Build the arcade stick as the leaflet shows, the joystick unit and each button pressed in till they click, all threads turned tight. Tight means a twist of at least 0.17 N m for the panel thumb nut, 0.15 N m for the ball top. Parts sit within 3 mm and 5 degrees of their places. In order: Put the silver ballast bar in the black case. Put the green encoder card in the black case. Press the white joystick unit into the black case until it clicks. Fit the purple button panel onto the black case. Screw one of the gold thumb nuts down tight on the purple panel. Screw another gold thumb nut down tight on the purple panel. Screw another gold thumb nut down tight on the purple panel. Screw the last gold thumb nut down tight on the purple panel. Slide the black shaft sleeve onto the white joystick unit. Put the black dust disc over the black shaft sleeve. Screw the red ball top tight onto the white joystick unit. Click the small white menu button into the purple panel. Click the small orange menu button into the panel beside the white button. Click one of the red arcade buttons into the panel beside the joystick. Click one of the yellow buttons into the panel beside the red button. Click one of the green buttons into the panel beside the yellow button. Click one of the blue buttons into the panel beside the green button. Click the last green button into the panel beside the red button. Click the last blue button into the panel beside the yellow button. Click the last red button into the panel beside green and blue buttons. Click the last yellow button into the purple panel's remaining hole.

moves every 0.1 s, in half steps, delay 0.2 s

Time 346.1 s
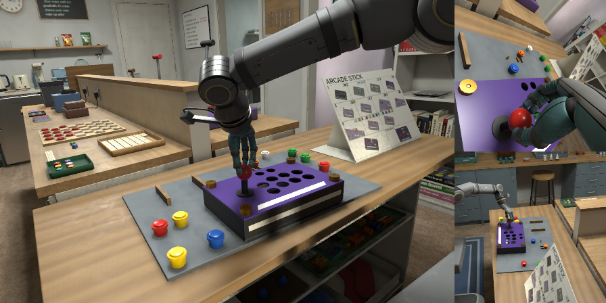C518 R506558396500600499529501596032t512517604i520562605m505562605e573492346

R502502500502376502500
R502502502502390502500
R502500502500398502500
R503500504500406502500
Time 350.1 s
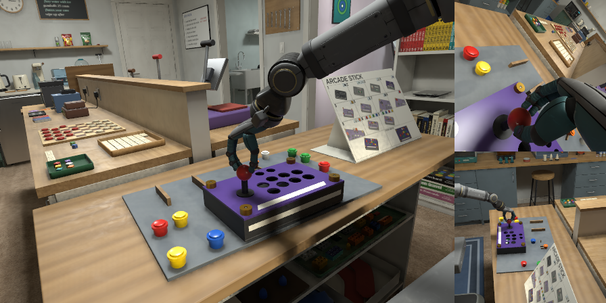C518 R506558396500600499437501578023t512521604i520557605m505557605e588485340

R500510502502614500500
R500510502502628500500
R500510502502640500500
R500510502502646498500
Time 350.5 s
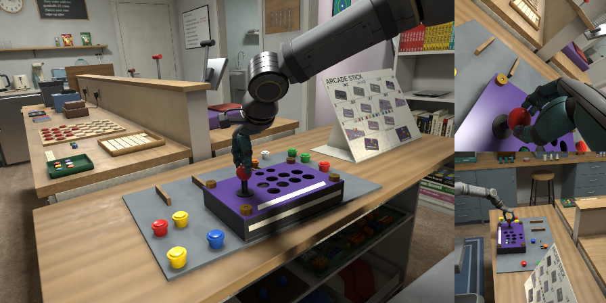C518 R506558396500600498482502598023t512521604i520557605m505557605e583486341

R500510502502644498500
R500510500502628498500t504508498
R502508500502606498500t503506499i499497500m500498500
R502506500502572498500t501502500i500499500m500499500e451550526
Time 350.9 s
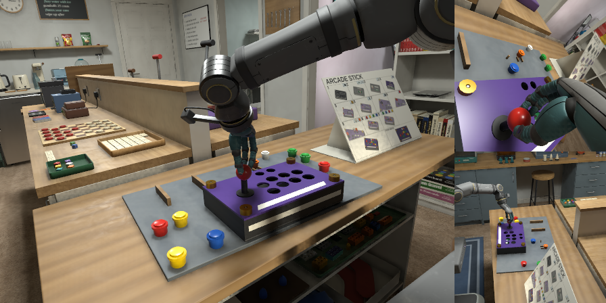C518 R506558396499600499562501579023t512521604i520557605m505557605e565496348

R502502500500540498500t499499500i500501500m500501500
R500502502500518500500t499498500
Rt500498500i500502500m500502500
R500504502t500497500i500503500m500503500
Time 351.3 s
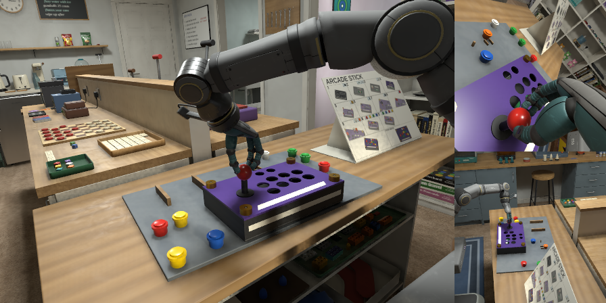C518 R506558396500600500583500556026t512520604i521558605m506558605e559503351

Rm500503500
hold
Rt501499500
R502502502500494500500
R502500502500484500500
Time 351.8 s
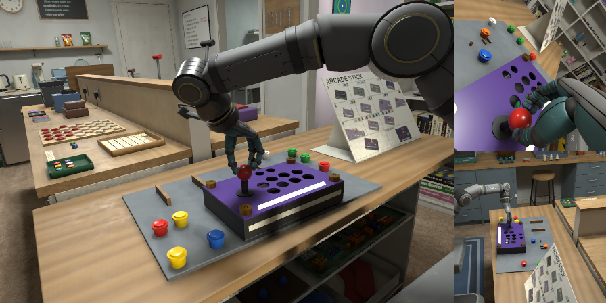C518 R506558396500600500583500555031t512517604i521561605m506561605e559503352

R502500502500464500500
R502500500500442500500
R502502500500416500500
R502502500500392500500
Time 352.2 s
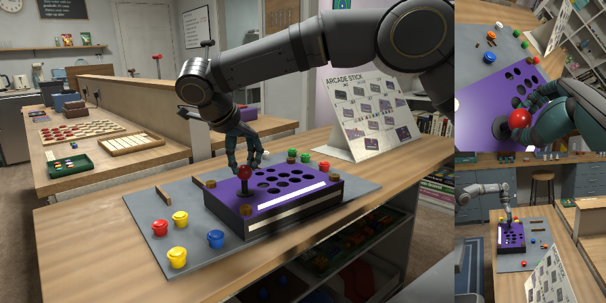C518 R506558396500600500574500567032t512517604i521561605m506561605e562500350

R502502502500374500500
R502502500500364502500
R502502500500364502500
R504502499500370502500
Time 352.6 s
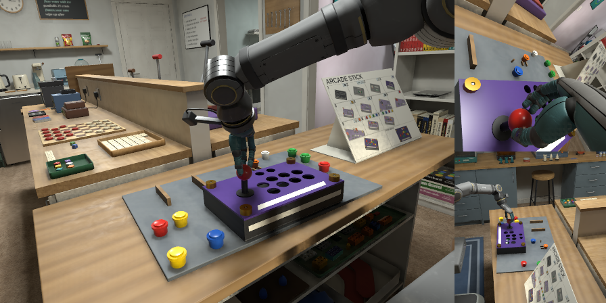C518 R506558396500600499529501596032t512517604i521561605m505561605e571493346

R502500500502382502500
R502500502502394502500
R500500502500404502500
R501500504500408502500
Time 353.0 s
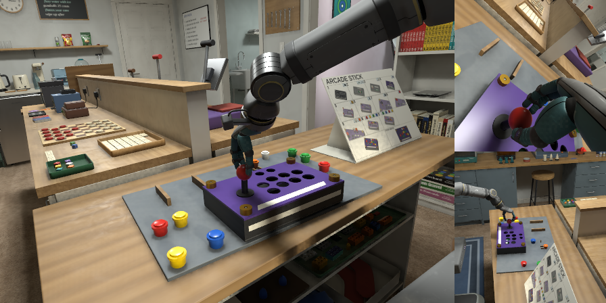C518 R506558396501600499455501589032t512517604i521561605m505561605e586485340

R501500504500410502500
R501502504500410502500i499500500
R499502504500410502500
R499500504500408502500e519514560
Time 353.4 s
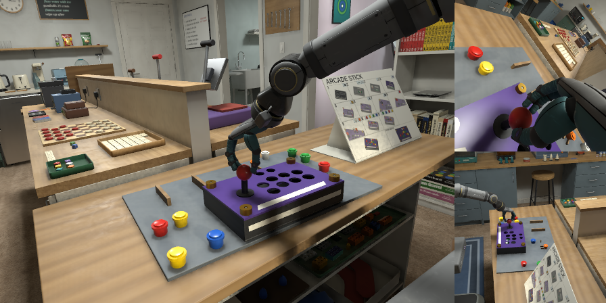C518 R507558396501600500418501557032t512517604i520561605m505561605e589485341

R498500502501402504500
R498498502499392504500
R500500502498380502500
R500500502498370502500
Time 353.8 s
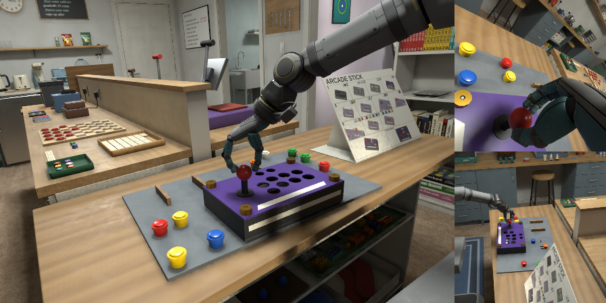C518 R506558396501600500400501509032t512517604i520561605m505561605e592488352

R503502504498362502500
R503502504500360502500
R503504504500370500500t500505500i500495500m500496500
R503506504500386500500
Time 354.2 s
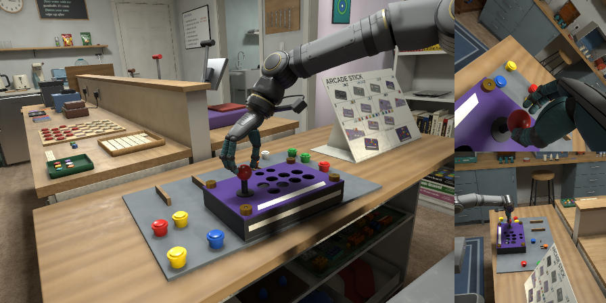C518 R506557396499600500419500441032t512517604i520561605m505561605e589500370

R502508502500416498500t500505500i500495500m500496500
R504506501500450498500t500504500i500495500m500496500
Rt500499500i501500500m500496500
Rt500504499i500498499m500499499
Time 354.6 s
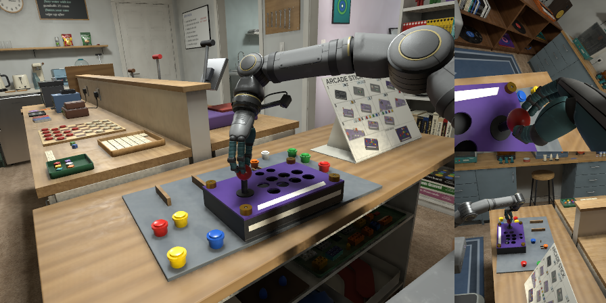C518 R506558396499600499460499408024t513521605i520557606m505557605e578511377

R502508500500504498500t501508498i500497499m500498499
R500512500500516498500t501509498
R500512500500538500500t500509498i499496499m500496499
R500512502502560500500
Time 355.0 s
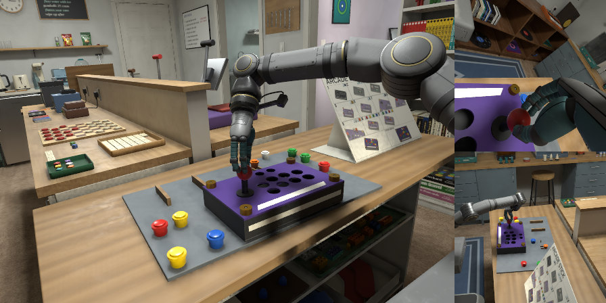C518 R506558396500600499461499408023t513521604i520557605m505557605e578512377

R502512502502588500500t501508499
R502510500500612498500
R502510500498632498500
R502512502498642498500
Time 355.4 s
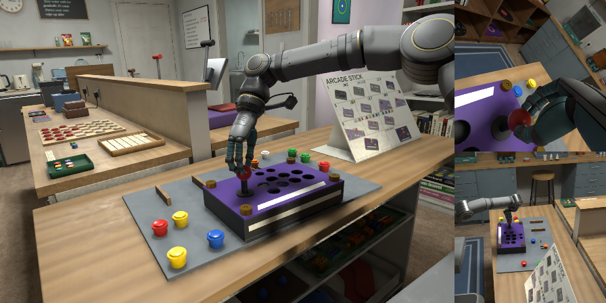C518 R506558396499600500434500424023t511521604i520556605m506557605e584506375

R502512502500638500500
R503512504500628500500t503507499i500497500
R503512504500614500500
R503512504500602500500
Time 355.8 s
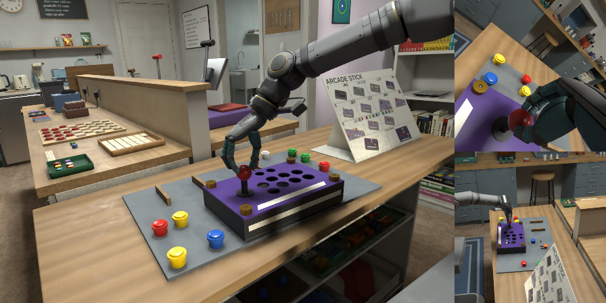C518 R506558396500600500400500495023t511521604i520556605m506557605e592490356

R502512502500594500500
R502512502500590500500
R502512500500588500500
R502512500500588502500
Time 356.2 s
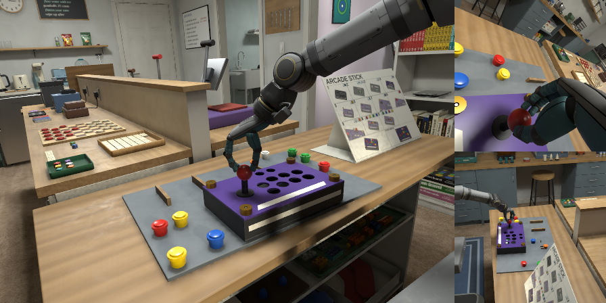C518 R506558396501600499411501546023t512521605i520556605m506557605e590485343

R500512500500590502500t503508498
R500510502502590502500
R501510504502598500500
R501510504502608500500
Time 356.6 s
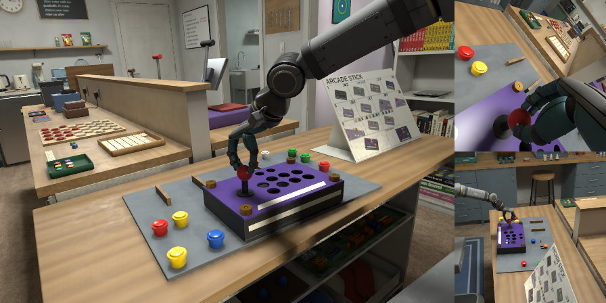C518 R506558396500600499442501582023t512521604i520556605m506557605e587485339

R501510504502622500500
R500510502502634500500
R500510502502642498500
R500510500502646498500
